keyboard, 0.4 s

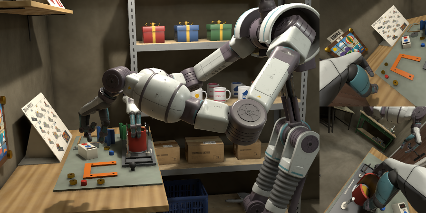R -130 500 1746, -1 100 0, 8 0 -100, 86, tips 22 4 154, 34 112 155, 9 109 155. L -249 405 1343, 0 100 0, 93 0 -36, 14, tips 21 -34 153, 23 -83 155, 9 -54 92. Base. Camera 623, -1 22 98, 100 3 0

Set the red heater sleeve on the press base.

R> f9 x15 L> x1
